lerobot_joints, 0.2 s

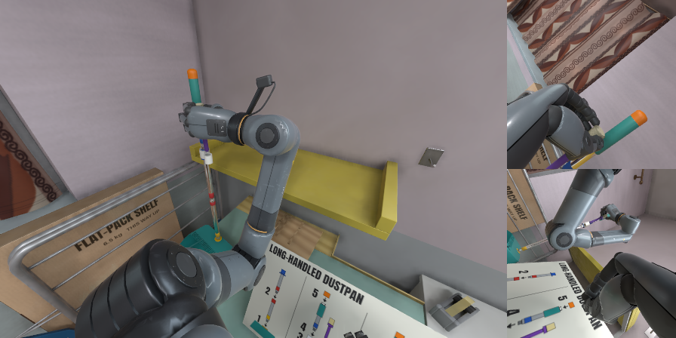R joints 56 67 -108 130 -93 -44 119, 327 40 1072, 61 60 -52, -3 67 74, 0, tips 15 38 123, 24 48 124, 6 50 124, -13 51 121. L joints 33 15 21 127 -94 -94 106, 293 499 1457, 28 96 0, 96 -28 -2, 15, tips 17 -27 124, 25 -58 125, 6 -59 125, -13 -56 121. Torso joints 776. Head 50 31. Camera 108 68 1554, 55 66 -52, 77 -64 0
{"right_j1.pos": 56.3, "right_j2.pos": 67.1, "right_j3.pos": -107.7, "right_j4.pos": 130.2, "right_j5.pos": -93.3, "right_j6.pos": -44.1, "right_j7.pos": 119.3, "right_grip.pos": 0, "right_thumb_x.pos": 15.1, "right_thumb_y.pos": 37.9, "right_thumb_z.pos": 122.5, "right_index_x.pos": 23.6, "right_index_y.pos": 48.3, "right_index_z.pos": 124.2, "right_middle_x.pos": 5.6, "right_middle_y.pos": 49.9, "right_middle_z.pos": 124.1, "right_ring_x.pos": -12.9, "right_ring_y.pos": 51.3, "right_ring_z.pos": 121.2, "left_j1.pos": 33.1, "left_j2.pos": 14.7, "left_j3.pos": 20.8, "left_j4.pos": 126.8, "left_j5.pos": -94.0, "left_j6.pos": -93.9, "left_j7.pos": 106.5, "left_grip.pos": 16, "left_thumb_x.pos": 16.5, "left_thumb_y.pos": -27.1, "left_thumb_z.pos": 123.8, "left_index_x.pos": 24.5, "left_index_y.pos": -58.3, "left_index_z.pos": 124.8, "left_middle_x.pos": 5.6, "left_middle_y.pos": -59.0, "left_middle_z.pos": 124.7, "left_ring_x.pos": -13.4, "left_ring_y.pos": -56.4, "left_ring_z.pos": 121.1, "t1.pos": 776.1, "pan.pos": 50.0, "tilt.pos": 31.0}

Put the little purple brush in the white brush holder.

{"right_j1.pos": 56.3, "right_j2.pos": 67.2, "right_j3.pos": -107.8, "right_j4.pos": 130.2, "right_j5.pos": -93.4, "right_j6.pos": -44.1, "right_j7.pos": 119.4, "right_grip.pos": 0, "right_thumb_x.pos": 15.7, "right_thumb_y.pos": 41.3, "right_thumb_z.pos": 122.0, "right_index_x.pos": 23.6, "right_index_y.pos": 50.5, "right_index_z.pos": 124.2, "right_middle_x.pos": 5.6, "right_middle_y.pos": 49.5, "right_middle_z.pos": 124.0, "right_ring_x.pos": -12.6, "right_ring_y.pos": 51.4, "right_ring_z.pos": 121.2, "left_j1.pos": 32.1, "left_j2.pos": 14.2, "left_j3.pos": 20.0, "left_j4.pos": 126.8, "left_j5.pos": -94.6, "left_j6.pos": -94.1, "left_j7.pos": 106.1, "left_grip.pos": 0, "left_thumb_x.pos": 17.6, "left_thumb_y.pos": -40.3, "left_thumb_z.pos": 120.8, "left_index_x.pos": 23.5, "left_index_y.pos": -49.1, "left_index_z.pos": 121.7, "left_middle_x.pos": 5.6, "left_middle_y.pos": -56.9, "left_middle_z.pos": 123.6, "left_ring_x.pos": -13.5, "left_ring_y.pos": -54.7, "left_ring_z.pos": 120.5, "t1.pos": 776.1, "pan.pos": 50.0, "tilt.pos": 31.0}
